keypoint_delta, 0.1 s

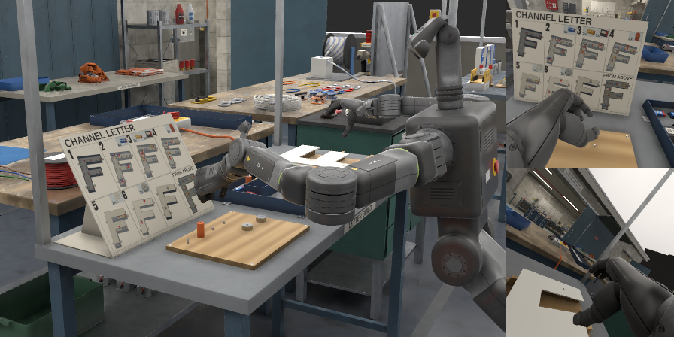R 289 407 2156, -42 77 48, -51 -64 58, 86, tips 15 -4 124, 21 98 125, 4 97 125, -12 98 122, -28 98 106. L -97 482 1574, 7 76 64, 99 0 -12, 11, tips 15 -28 124, 15 -65 125, 6 -44 74, -10 -40 66, -21 -39 60. Base. Camera 566, 0 25 97, 100 -1 0

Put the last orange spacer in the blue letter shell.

R500500500503503498498497503t500500500i500500500m500500500r500500500l500500500 L488500447502500500492500500t500500500i500500500m500500500l500500500 B500500500
